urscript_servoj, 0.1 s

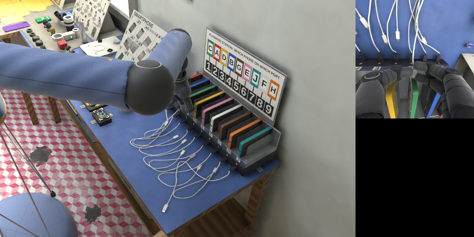R joints 96 57 -109 106 -61 -5 50, 777 -343 111, 21 14 -97, 0 99 15, 1, tips 0 -15 159, 15 6 161, -15 12 161. Torso joints 713. Base. Camera 107 -1206 1001, 45 60 -66, 81 -59 1
servoj([1.6692, 0.9863, -1.9026, 1.8577, -1.0687, -0.0873, 0.8657])
rq_move(253)
set_thumb([0.000, -0.015, 0.159])
set_index([0.015, 0.006, 0.161])
set_middle([-0.015, 0.012, 0.161])
set_torso([0.713])
set_base([0.000, 0.000, 0.0000])

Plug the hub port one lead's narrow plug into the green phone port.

servoj([1.6691, 0.9850, -1.9029, 1.8565, -1.0693, -0.0877, 0.8657])
rq_move(255)
set_thumb([0.000, -0.007, 0.154])
set_index([0.015, -0.001, 0.156])
set_middle([-0.015, 0.003, 0.157])
set_base([0.000, 0.000, 0.0003])
